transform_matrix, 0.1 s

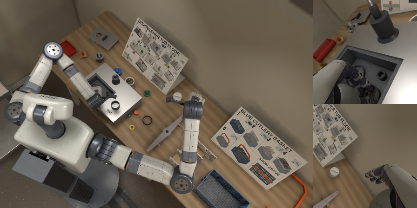R 404 -476 385, 0 0 -100, 100 0 0, 96, tips 15 -12 123, 21 106 124, 4 106 125, -13 107 122, -28 104 102. L 410 29 45, 6 -2 -100, -81 -58 -3, 4, tips 14 -37 124, 23 -55 126, 6 -57 125, -10 -43 56, -22 -42 50. Base. Camera -141 -440 1478, 41 9 -91, 37 -92 8
right matrix: -0.001 1.000 0.000 0.404 1.000 0.001 0.000 -0.476 0.000 0.000 -1.000 0.385; gripper: 0.096; thumb: 0.015 -0.012 0.123; index: 0.021 0.106 0.124; middle: 0.004 0.106 0.125; ring: -0.013 0.107 0.122; little: -0.028 0.104 0.102
left matrix: 0.578 -0.814 0.056 0.410 -0.815 -0.580 -0.020 0.029 0.049 -0.034 -0.998 0.045; gripper: 0.004; thumb: 0.014 -0.037 0.124; index: 0.023 -0.055 0.126; middle: 0.006 -0.057 0.125; ring: -0.010 -0.043 0.056; little: -0.022 -0.042 0.050
base: 0.000 0.000 0.000

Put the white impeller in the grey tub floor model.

left matrix: 0.578 -0.814 0.056 0.410 -0.814 -0.580 -0.020 0.029 0.049 -0.034 -0.998 0.045; gripper: 0.007; thumb: 0.014 -0.035 0.124; index: 0.023 -0.057 0.126; middle: 0.006 -0.059 0.125; little: -0.021 -0.042 0.051
